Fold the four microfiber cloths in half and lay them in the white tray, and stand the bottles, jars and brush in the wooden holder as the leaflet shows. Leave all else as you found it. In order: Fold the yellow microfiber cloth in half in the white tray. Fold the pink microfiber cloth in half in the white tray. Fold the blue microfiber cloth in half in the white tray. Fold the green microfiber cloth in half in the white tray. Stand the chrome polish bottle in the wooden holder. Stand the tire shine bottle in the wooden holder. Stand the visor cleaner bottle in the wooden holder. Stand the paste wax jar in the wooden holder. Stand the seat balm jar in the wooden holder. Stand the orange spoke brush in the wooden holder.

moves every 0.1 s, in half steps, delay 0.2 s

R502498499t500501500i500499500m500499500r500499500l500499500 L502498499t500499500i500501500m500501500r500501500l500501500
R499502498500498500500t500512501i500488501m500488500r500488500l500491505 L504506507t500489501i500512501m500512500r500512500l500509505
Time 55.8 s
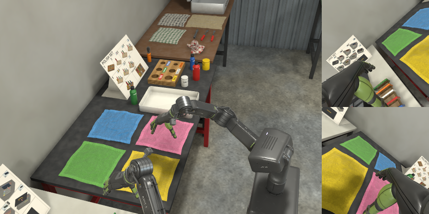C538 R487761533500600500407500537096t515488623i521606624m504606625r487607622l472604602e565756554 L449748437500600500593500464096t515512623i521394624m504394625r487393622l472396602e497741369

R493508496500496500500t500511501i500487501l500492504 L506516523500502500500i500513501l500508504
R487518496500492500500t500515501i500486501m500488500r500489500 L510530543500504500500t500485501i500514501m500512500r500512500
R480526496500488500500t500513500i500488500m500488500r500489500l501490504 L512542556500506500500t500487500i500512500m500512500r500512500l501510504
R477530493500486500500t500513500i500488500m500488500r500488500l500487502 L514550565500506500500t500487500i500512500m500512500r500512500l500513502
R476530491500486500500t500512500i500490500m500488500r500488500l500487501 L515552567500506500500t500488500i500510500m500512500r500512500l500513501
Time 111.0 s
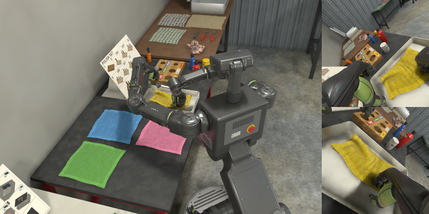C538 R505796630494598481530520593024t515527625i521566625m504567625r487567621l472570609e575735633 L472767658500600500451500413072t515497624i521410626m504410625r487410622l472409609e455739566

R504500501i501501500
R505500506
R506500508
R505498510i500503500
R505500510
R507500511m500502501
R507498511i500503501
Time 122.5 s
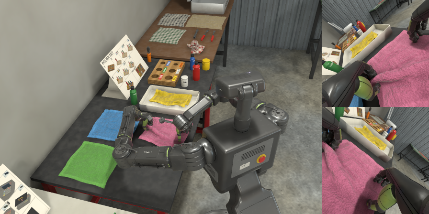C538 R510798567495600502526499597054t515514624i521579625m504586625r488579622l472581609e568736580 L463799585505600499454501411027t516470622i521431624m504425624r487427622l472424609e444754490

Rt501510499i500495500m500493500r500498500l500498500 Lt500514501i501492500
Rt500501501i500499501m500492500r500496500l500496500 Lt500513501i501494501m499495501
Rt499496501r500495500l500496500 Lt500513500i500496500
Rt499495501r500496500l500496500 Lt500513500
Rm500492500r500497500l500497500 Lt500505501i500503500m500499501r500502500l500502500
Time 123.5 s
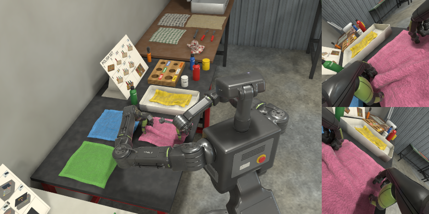C538 R510798567495600503526499597041t515523624i521574625m504585625r487574622l472576609e568736580 L463798584504600498454500411045t515481624i521422626m504420625r487423622l472422609e444753490

Rt500499500i500500501m500498500r500498500l500498500 Lt500499501r500505500l500505500
Rt500510499i500494500m500498500 Lt499507503i500501500m500505500r500503500l500503500
Rt501520496i500489499m500496499 Lt499515504i500497501m500501501r500499500l500498500
Rt502528493i500485497m500492499 Lt499519503i500495501m500499501r500496500l500496500
Rt502520495m500490499r500498500l500498500 Lt499517502
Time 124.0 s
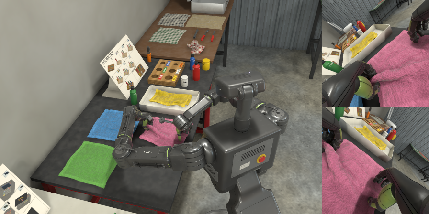C538 R510798567495600502526499597043t515522624i521575626m504585625r488576622l472578609e568736580 L463799585505600499454501411021t516463622i521429625m504426625r487428622l472426609e444754490

Rt500505499i500495499m500491499r500496500l500496500 Lt499514501i500495500
Rt499494503i500501501m500491500r500495500l500495500 Lt499512501
Rt499490504i500503502r500496500l501496500 Lt500511501i500496500
Rt499492503i500503501m500493500r500497500 Lt500504501i500499500r500505500l501504500
R500506494t500492502i500503501m500492500r500499500 Lt500495500i500503500m500501500r500506500l501505500
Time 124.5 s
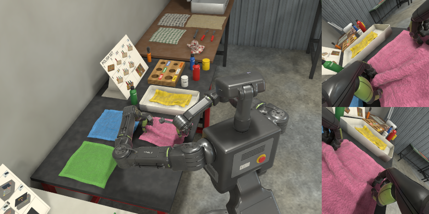C538 R510798567495600502526499597019t516539621i521564624m504584625r488571622l472573609e568736580 L463798585505600499454501411040t515480624i521425625m504425625r487424622l472423609e444753490

Rt499489502i500506501m500491500r500502500l500502500 Lt501488498i500507499m500502499
R502504494t499487502i500507501m500490500r500504500l500504500 Lt501481496i500511498m500505499
Rt499488501i500507500m500489500r500504500 L501508496t501483496i500508499m500505499l500501500
Rt500490500i500505500m500488499 Lt501491499i500504500r500502500l500502500
Rt500499500i500499500m500497499r500498500l500498500 Lt500500501m500505500r500503500l500503500
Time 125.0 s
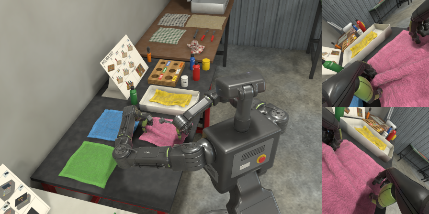C538 R510798567495600503526499597035t515526624i521571625m504583626r488572622l473575609e568736580 L463799584505600498454501411026t516469622i521431624m504425624r487430622l473427609e444754490

Rt501510499i500493499 Lt500504502r500504500l500504500
Rt502523495i500487498m500495499 Lt499505502l500504500
Rt503533489i499483495m500490498 Lt499505501r500503500
Rt503530488i499485496m501488498 Lt500504501i500499500m500505500
Rt502517493m500488498r500498500l500498500 Lt500505501i500499501r500500499l500499500
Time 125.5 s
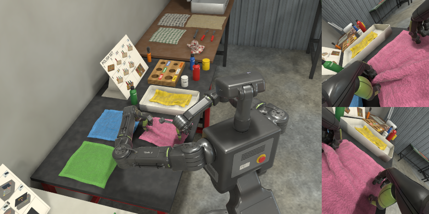C538 R510798567495600502526499597024t516535622i521564624m504583625r488571622l473573609e568736580 L463799585505600499454501411022t516466623i521433624m504426625r487434622l473432609e444754490

R502502494t501510496i500492498m500490499r500497500l500497500 Lt499505502i500497501m500499501r500498500
Rt501506498i500490497m500491499r500496500l500496500 L500508494t500496500i500502500m500501500r500498500
R501504496t501503500i500491498m500493500r500496500l500496500 Lt501487496i500507498m500504499r500499500
Rt500498502i500494499m500496500r500497500l500496500 Lt501483494i500510497m500506498r500501500l500501500
R501504496t500494503i500496499m500498500r500497500 Lt501487496i500507499m500507499
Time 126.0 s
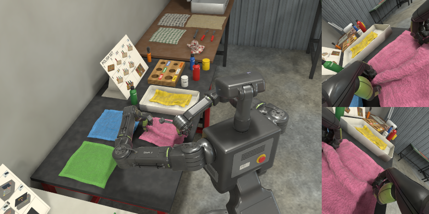C538 R510798566495600502526499597002t517550617i521561624m504574624r488568622l473570609e568736580 L463798585505600499454501411023t516467624i521433625m504426625r487433622l473432609e444754490

Rt499492504i500498500l500497500 L499506496t500497499i500501500m500506499
Rt499492503m500499501r500498500 Lt500498500i500502500r500501500l500501500
Rt499491503i500502501m500497501r500499500l500499500 Lt501493497i500505498m500507499r500502500l500502500
Rt499487503i500505501 L500508494t501490496i500507498m500508499
Rt500492503i500503501m500498501 Lt502484492i499511496m500510498
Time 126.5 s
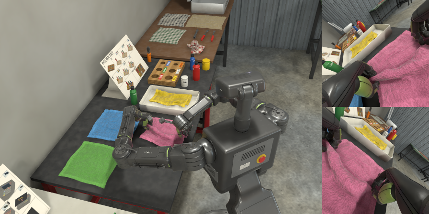C538 R510798567495600502526499597008t516543621i521558624m504573624r488564622l472566609e568736580 L463799585505600499454501411008t516456620i521439624m504427624r487435621l473433609e444754490

Rt500503500i500499500m500499500 Lt502484492
Rt502515495i500493498m500497499 Lm501509498r500501500l500501500
Rt503524490i500488496m500494499r500499500l500499500 Lt502483491i500512496m501509498
Rt503527486i499486494m500491498 Lt503481491i500514496m501507499r500502500l500502500
Rt503523488 Lt503481490i500514495m500506499
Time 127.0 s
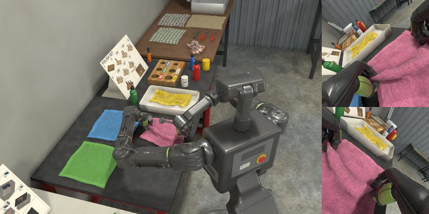C538 R509798566495600502526499597008t516542622i521557624m504574624r488564622l472566609e568736580 L464799585505600499454501411003t516454620i520439624m504433623r487436622l472435609e444754490

Ri499486494 Lt502481490i499515495r500502500l500502500
Rt504521489m500494499r500499500l500499500 Lt502480489i499517494m500504499r500502500l500502500
Rt504522489i500484494 L501508496r500502500
Rm500494499l500499500 Lr500502500
Rt503522488r500499500l500499500 Ll500501500
Ri498483493m500493498r500498500l500499500 Lt503479489
Rl500499500 L499506496
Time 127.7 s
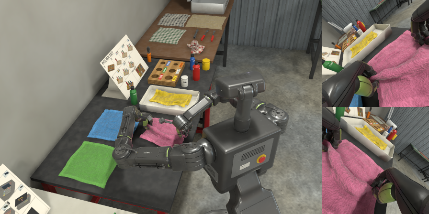C538 R509798566495600502526500597001t515547620i522558624m504568624r488562622l472563609e568736580 L463799584505600499454501411000t517453620i521438624m505439623r487440622l472439609e444754490

Rl500499500
Li499518494m500504499r500501500l500501500
Rt504521488
hold
Lt503478488i500519493m500504499r500501500
L499508498
Lr500501500l500501500
Lr500501500
Rt504521489m500494499
R503500497498500499500t503512494i499488496m500495500r499500500l500501500 Lm500504498
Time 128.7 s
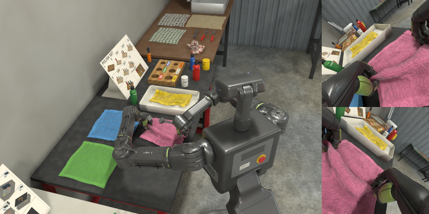C538 R509798566495600502526500597001t515547620i521558624m504568624r488561622l472562609e568736580 L463799585505600499454501411000t518453621i522439625m504440623r487442622l472440609e444754490

R503496497499498498500t501493501i499500499m500498501r500504500l500505500
R504490499497494495500t500473504i499516501m500507501r500513500l499515500
R508486502498490493500t500470504i499518501m500508501
R507486506498488493500t500474503i500520501m500509501r500510500l501510500
R503490505498488493500t500489500i500513499r500505500
R501494502498494493500t500498500i500509499m501501500
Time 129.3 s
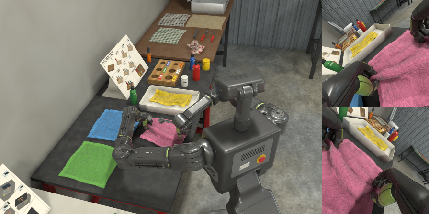C538 R510796567499600500520500598035t515523624i521572625m504575625r488573622l471576609e569734581 L463799585505600499454501411000t518453621i522439625m504440623r487442622l472440609e444754490

hold
R502498499500500500500i500502500
Rt500501500i500500501m500498499
Ri500499501m500497499
R499502502504500499500i500498501m500497499
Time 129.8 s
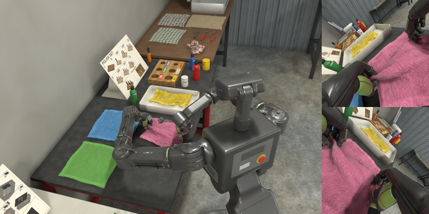C538 R510795567502600499516501599047t515518625i521581625m504578626r488576622l473578609e569733581 L463799585505600499454501411000t518453621i522438625m504440623r487442622l472440609e444754490

R495504503508500500500i499497500m500497499
R496504501i499497500e495512496
R500504500502500501500i499497500e498522499
Rm500499500
Ri500498500
